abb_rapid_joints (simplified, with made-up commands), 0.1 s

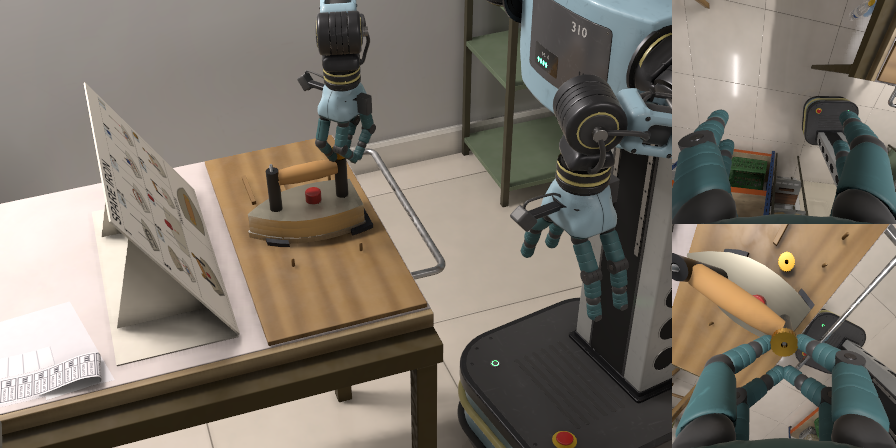R joints 99 45 -96 110 -84 88 38, 442 -149 150, 0 0 -100, -90 -43 0, 19, tips 18 -17 131, 19 18 131, -19 5 127, -19 -6 127. L joints 149 76 -130 102 106 -105 113, 412 410 277, 0 0 -100, 0 -100 0, 112, tips 19 66 131, 19 -66 131, -19 -66 131, -19 66 131. Torso joints 581. Base. Camera 1033 1129 1057, -32 -73 -60, -90 44 -6
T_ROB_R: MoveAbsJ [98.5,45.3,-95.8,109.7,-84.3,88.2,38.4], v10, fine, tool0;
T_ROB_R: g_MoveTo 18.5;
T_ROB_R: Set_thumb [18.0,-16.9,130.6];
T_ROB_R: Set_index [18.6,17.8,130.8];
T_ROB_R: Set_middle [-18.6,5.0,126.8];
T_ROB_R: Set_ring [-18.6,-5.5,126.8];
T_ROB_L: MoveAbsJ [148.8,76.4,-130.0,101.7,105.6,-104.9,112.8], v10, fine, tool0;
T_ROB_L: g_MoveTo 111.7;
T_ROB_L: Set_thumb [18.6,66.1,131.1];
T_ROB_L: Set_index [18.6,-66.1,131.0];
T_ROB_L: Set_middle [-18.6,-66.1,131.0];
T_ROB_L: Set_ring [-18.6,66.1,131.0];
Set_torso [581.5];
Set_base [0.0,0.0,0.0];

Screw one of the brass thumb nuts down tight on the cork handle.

T_ROB_R: MoveAbsJ [98.7,44.4,-96.0,108.6,-84.5,88.0,58.2], v50, fine, tool0;
T_ROB_R: g_MoveTo 4.1;
T_ROB_R: Set_thumb [18.3,3.6,121.6];
T_ROB_R: Set_index [18.6,-12.7,115.1];
T_ROB_R: Set_middle [-18.6,-12.2,115.8];
T_ROB_R: Set_ring [-18.6,11.5,116.8];
T_ROB_L: MoveAbsJ [148.9,76.5,-129.9,101.8,105.6,-104.9,112.8], v10, fine, tool0;
